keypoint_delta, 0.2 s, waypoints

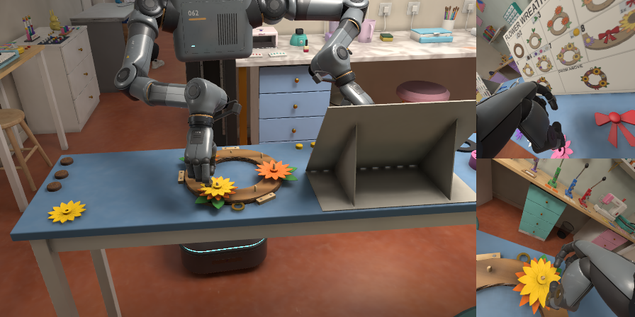R -85 542 843, 10 99 3, -21 5 -98, 15, tips 18 25 108, 26 68 109, 6 44 74, -13 40 66. L 345 517 1084, 0 100 0, -70 0 71, 12, tips 17 -26 107, 26 -66 109, 6 -43 75, -13 -41 67. Base. Camera 603, -1 49 87, 100 2 0

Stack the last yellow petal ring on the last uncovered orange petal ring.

R457495494496500496498500505t500501500i499499500m500500499r500501499 L499500500497499503504499497t500500499i500500500m500500499r500500500
